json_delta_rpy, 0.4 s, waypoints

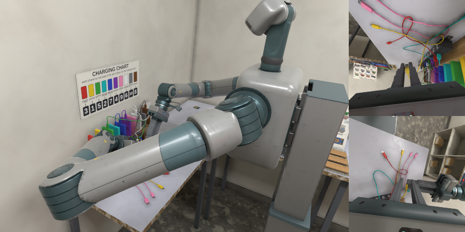R 500 34 167, 0 56 -83, 0 83 56, 26. L 525 74 134, 0 -82 -57, 95 17 -25, 15. Base. Camera -48 805 733, 44 -80 -41, -86 -50 6

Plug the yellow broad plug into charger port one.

{"right": {"position": {"x": 31.7, "y": 12.8, "z": -16.7}, "rotation": {"roll": 0.0, "pitch": -0.2, "yaw": -0.1}}, "left": {"position": {"x": 0.2, "y": -3.2, "z": -0.7}, "rotation": {"roll": -0.3, "pitch": -0.4, "yaw": -0.2}, "grip": 0.00}, "base": {"forward": 0.0, "left": -0.1, "turn_left": 0.0}}
